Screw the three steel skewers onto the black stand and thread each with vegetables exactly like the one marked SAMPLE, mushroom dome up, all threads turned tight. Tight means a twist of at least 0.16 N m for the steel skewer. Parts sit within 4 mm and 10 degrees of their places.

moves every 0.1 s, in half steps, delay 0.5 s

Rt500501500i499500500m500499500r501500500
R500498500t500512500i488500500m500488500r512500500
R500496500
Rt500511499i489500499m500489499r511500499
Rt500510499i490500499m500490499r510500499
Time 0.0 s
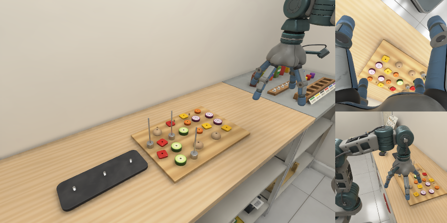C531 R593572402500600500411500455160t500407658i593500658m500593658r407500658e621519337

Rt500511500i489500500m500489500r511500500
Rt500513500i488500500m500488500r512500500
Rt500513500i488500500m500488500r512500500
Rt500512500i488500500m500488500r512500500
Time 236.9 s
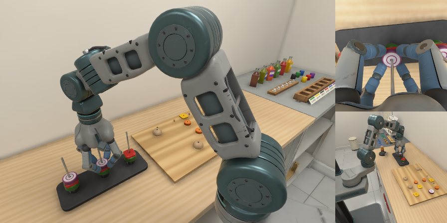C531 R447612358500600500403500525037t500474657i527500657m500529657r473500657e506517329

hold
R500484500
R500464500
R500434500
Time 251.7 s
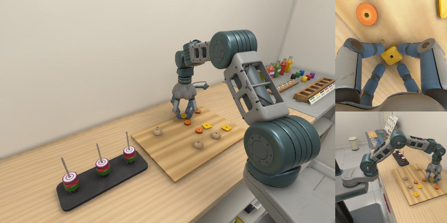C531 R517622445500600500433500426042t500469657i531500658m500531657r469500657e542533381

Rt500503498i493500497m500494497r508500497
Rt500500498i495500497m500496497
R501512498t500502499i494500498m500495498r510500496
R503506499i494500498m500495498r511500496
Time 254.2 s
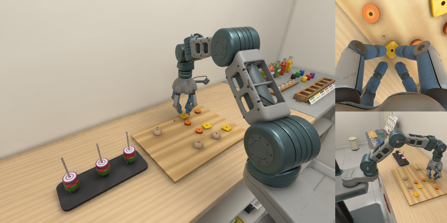C531 R517615445500600500433500426033t500474658i525500657m500526657r475500657e542530380

R501526498500482500500
R500530500
R500528500
R500524500
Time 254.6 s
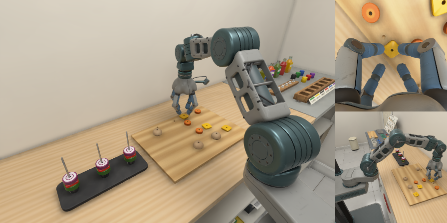C531 R517615445500600500433500426042t500469657i531500657m500531657r469500657e542530380

R500512500
hold
hold
R500510500
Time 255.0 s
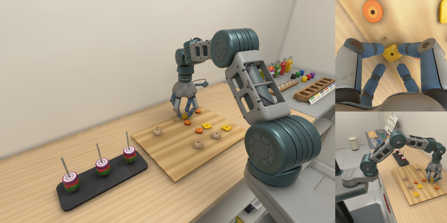C531 R517620445500600500441500419042t500469657i531500657m500531657r469500657e542532381

R500514500t500505500i495500500m500495500r505500500
Rt500501500i499500500m500499500r502500500
Rt500505498i492500497m500492497r508500497
Rt500508497i486500495m500487495r513500495
Rt500510496i484500494m500485494r515500494
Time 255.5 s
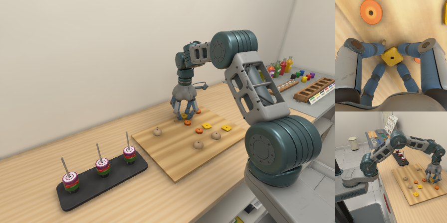C531 R517623445500600500441500419042t500469657i531500657m500531657r469500657e542532382

R499508497i488500496m500489496r511500496
R497504497
R499496497t500506498
R499488497
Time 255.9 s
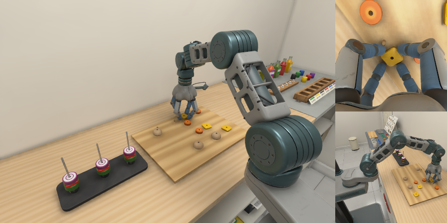C531 R517623445500600500441500419038t500472657i529500657m500529657r472500657e542533382

R498472499
R500460500
R500462500
R500470500
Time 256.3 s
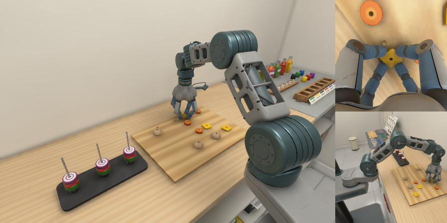C531 R518623445500600500441501419030t500475655i525500655m500524655r476500655e542533382

R500482500
R500494500
hold
hold
